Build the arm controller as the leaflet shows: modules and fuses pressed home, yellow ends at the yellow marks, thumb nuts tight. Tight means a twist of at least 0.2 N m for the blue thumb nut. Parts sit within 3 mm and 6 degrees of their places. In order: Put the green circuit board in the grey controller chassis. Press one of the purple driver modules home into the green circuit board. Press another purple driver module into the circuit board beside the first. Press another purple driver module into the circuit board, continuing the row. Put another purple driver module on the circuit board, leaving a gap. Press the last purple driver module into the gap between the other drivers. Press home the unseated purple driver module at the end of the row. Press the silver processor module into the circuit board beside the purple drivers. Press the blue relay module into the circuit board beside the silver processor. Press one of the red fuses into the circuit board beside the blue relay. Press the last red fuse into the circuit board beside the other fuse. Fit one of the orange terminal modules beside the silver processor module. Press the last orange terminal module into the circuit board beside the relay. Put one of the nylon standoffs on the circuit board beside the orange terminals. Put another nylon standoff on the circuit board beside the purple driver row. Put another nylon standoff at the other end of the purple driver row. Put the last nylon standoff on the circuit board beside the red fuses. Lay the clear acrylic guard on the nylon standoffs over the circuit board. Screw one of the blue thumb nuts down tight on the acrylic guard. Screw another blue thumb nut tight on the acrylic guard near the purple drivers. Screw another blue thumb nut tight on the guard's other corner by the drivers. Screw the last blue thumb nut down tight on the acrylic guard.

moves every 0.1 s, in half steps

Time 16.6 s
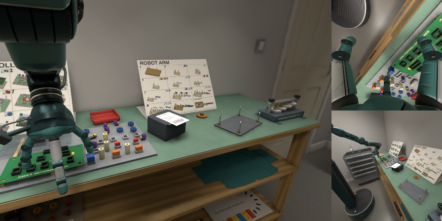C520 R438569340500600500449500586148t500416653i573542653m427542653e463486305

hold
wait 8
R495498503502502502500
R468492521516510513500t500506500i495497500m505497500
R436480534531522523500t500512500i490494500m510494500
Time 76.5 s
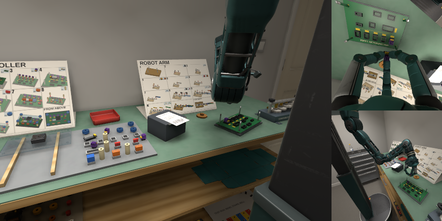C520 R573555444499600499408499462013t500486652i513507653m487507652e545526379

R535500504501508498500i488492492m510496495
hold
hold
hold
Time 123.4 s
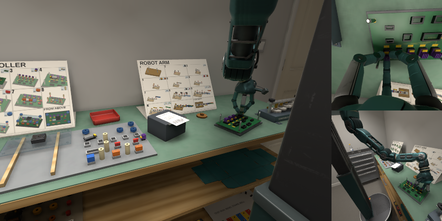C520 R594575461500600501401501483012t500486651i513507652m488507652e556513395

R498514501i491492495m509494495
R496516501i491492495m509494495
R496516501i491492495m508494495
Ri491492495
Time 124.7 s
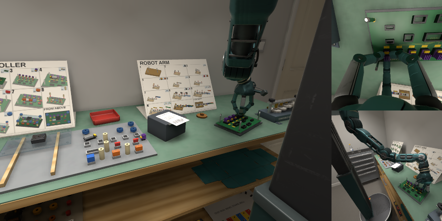C520 R593577461501600501401501483011t500486651i513508651m490506650e556512396

R498524499i491491495m504497498
Ri492491496m504497498
R499522498t500507497m507496496
R500520500
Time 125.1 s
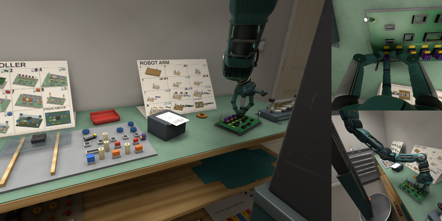C520 R593577461501600501401501483011t500486651i513507650m490506650e556512396

R500516500
R499512498
R499504498
R501498498
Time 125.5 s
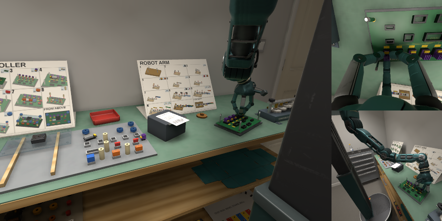C520 R593577461500600500401500483011t500485651i513507651m490506650e556512396

R501496498
R501494498
R499494498t500505498i493496496m504498498
R499496498
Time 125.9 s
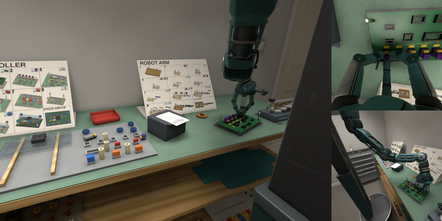C520 R593576461500600500401500483011t500485652i513508652m490506650e556513395

hold
hold
R500502500t500504499i494497498m503498499
R500504500t500501499i498499499m501499499
R502504499t500499500i501500500m499500500
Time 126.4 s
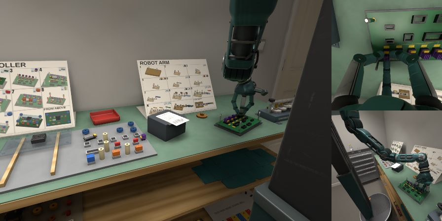C520 R593577461500600500401500483013t500484652i514508652m489506651e556512395

Rt500499500m499501500
Rt500498500i502501500m498501500
R499496498t500498500
R499488498t500498500
R500480500
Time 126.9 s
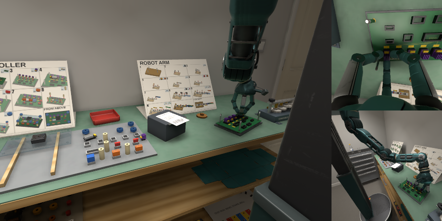C520 R594576461500600500401500483017t500482652i516509652m487507651e556513395

R498484501t500499500m498501500
Rt500499500i501501500m497502501
Rm496502501
Rt500499500
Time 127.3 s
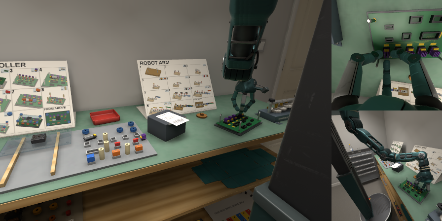C520 R593574461500600500401500483021t500481652i516510652m485509652e555513395

Rm498501501
R500490500e502490499
R500472500e502474499
R500458500e502462499
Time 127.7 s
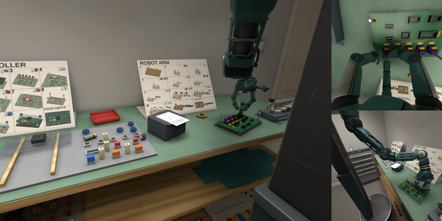C520 R593571461500600500401500483023t500480652i517510652m483510652e555510395

R499450498e500460500
R499450498e500460500
R500458500e500460500
R501466502e500460500
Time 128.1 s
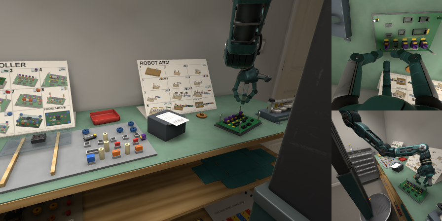C520 R593560460500600500401500483023t500480652i517510652m483510652e555502395

R500480500e500464500
R500494500e500482500
hold
hold
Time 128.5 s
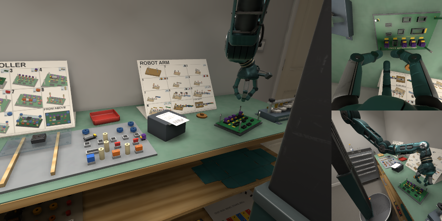C520 R593558461500600500401500483023t500480652i517510652m483510652e555497395

hold
R497500497
R478500488500498500500
R453502475500496500500
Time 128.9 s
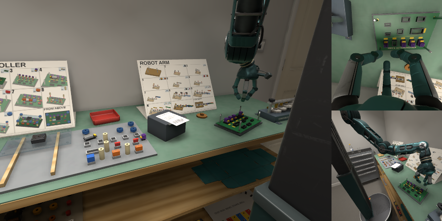C520 R592558460500600500401500483023t500480652i517510652m483510652e554499393

R425504460500494500500
R407506449499492498500
R397506444499492498500
R396508442499492498500
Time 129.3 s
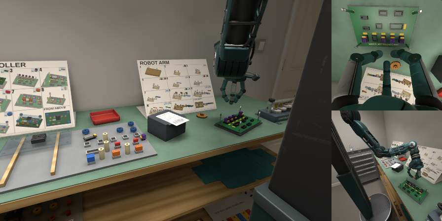C520 R573559450501600501403502478023t500480652i517510652m483510652e544510381

R397508444500492500500
R398508446500492500500
R398506446499492498500
R395506444499492498500
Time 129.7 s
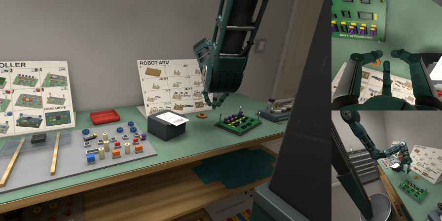C520 R551560437503600502404503472023t500480652i517510652m483510652e535517367

R395508444498492501500
R396508446498492501500
R396506446500490500500
R396506446500490500500
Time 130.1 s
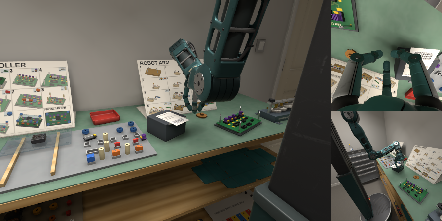C520 R528562425504600502406505465023t500480652i517510652m483510652e530520357

R396508446500492500500
R394508447500492500500
R389508452501492502500
R383508458504492507500
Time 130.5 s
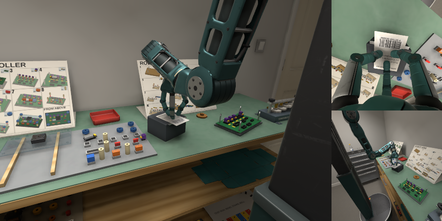C520 R505563414505600504409506460023t500480652i517510652m483510652e525520353

R372510464510492512500
R367510469511492515500
R387508474508494514500
R418504479505496511500
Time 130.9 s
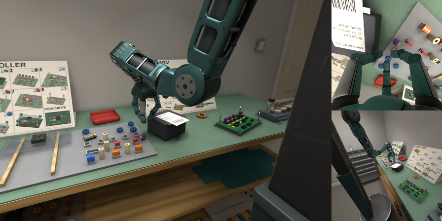C520 R479565407496599512411502455023t500480652i517510652m483510652e517518353

R457502488
R486500496499498502500
R500500500
hold
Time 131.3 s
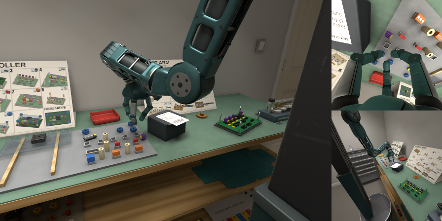C520 R473565405494599512411500454023t500480652i517510652m483510652e515518353

hold
hold
R505512496499500496500
R512524490496500493500
